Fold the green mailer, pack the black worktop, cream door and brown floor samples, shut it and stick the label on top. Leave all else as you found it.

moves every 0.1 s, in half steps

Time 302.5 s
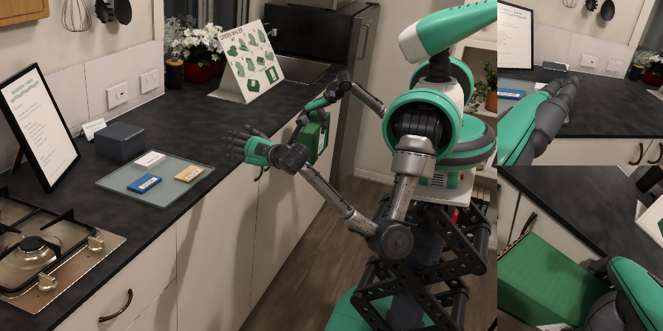C527 R570685693506600497409507540062t515507624i522584625m504584625r488584622l473583609e662677693 L516653572510557582594523473029t555396574i527357597m504347602r483355597l460377585e599684515

R475390472 L513490547530494480500
R471394461e411452527 L513490547530494480500
R468400453500502500500e416430542 L513492547532494479500
R468404449502504499500e420416542 L513492547532492479500
R466408445e420410531 L513492549532492479500
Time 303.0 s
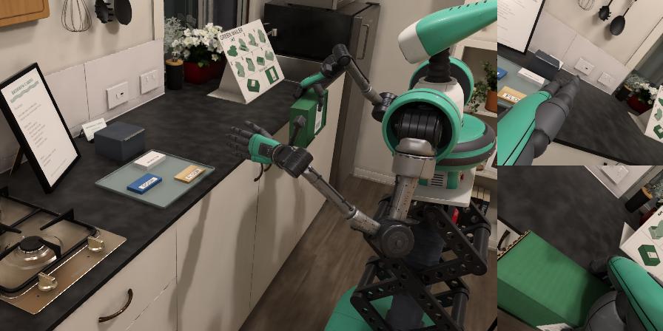C527 R562659682507600497409507542062t515507624i522584625m504584625r488584622l473583609e639663701 L519650585513529595598510483029t555396574i527357597m504347602r483355597l460377585e604690525

R464408442500504500500e423406521 L514490551532494479500
R461420439e426412508 L514492547530494480500e529510521
R456440435499502503500e431426492 L512492541525494483500e526502498
R453464428499502503500e439442481 L508494530520496486500e518500491
R450482427e447446479 L505496515e509498496
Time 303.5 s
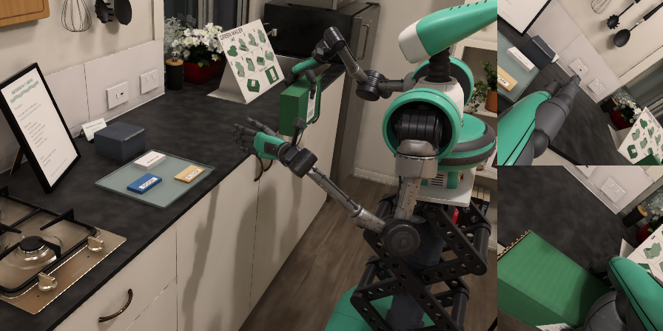C527 R550641664507600497411507544062t515507624i522584625m504584625r488584622l473583609e620642701 L522646597511502599599497489029t555396574i527357597m504347602r482355597l460377585e610692530

R452496430e453448479
R453500432e459450476
R452502435e463448476
R455500437e464446473
R463502449501500502500e472456476
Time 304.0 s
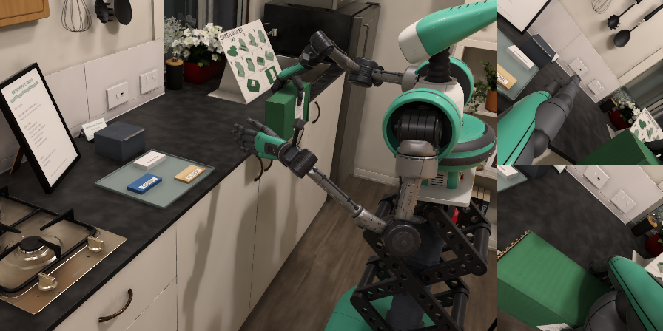C527 R538641646507600497411507544062t515507624i522584625m504584625r488584622l473583609e609628695 L522647597511502599599496489029t555396574i527357597m504347602r482355597l460377585e611692529

R479500472e487476487
hold
R503498501
Rt500528496i499486499l500497501
R500498500498500501500
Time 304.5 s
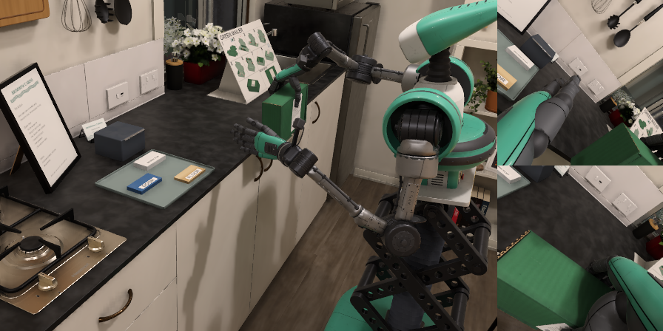C527 R536641644506600497411507544062t516508624i521584625m504584625r488584622l473583609e608625693 L522646597511502599599497489029t555396574i527357597m504347602r482355597l460377585e611691529

hold
Rl500499500 B504500500
B511499500
B519498500
B526498501
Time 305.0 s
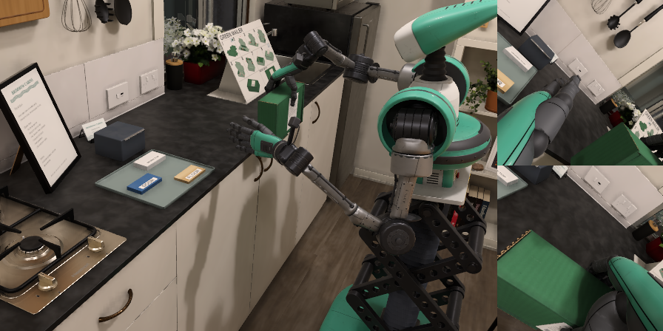C527 R532641647506600497411507544062t516508624i521584625m504584625r488584622l473584609e604625695 L518646599511502599599497490029t555396574i527357597m504347602r482355597l460377585e607691532

B532498501
B536497502
B537497502
B535497502
B530497501
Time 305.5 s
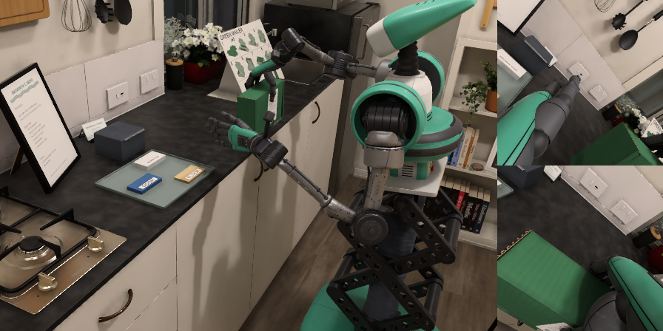C527 R515642656506600497410507544062t516508624i521584625m504584625r488584622l473584609e588625704 L501647608510502599599496490029t555396574i527357597m504347602r482355597l460377585e592691541

R504496498 B524498501
Rt498528496l500498500 B517499500
hold
hold
hold
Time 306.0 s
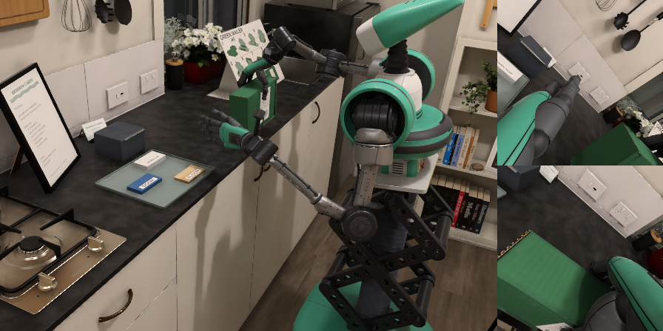C527 R510642659506600497410507544062t516508624i521584625m504584625r487584622l473583609e582625708 L496646611510502599599497490029t555396574i527357597m504347602r482355597l460377585e586691544

Rl500497501
hold
hold
Rt498528496l501499500
hold
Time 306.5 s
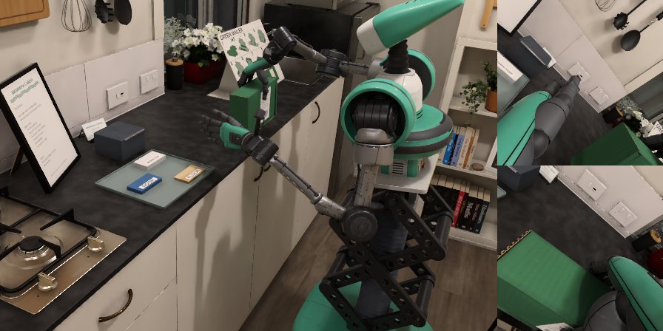C527 R510642659506600497410507544062t516508624i521584625m504584625r487584622l472583609e582625708 L496647611510502599599497490029t555396574i527357597m504347602r482355597l460377585e586691544

hold
hold
hold
R482502509
R464506518
R461516517500500500500
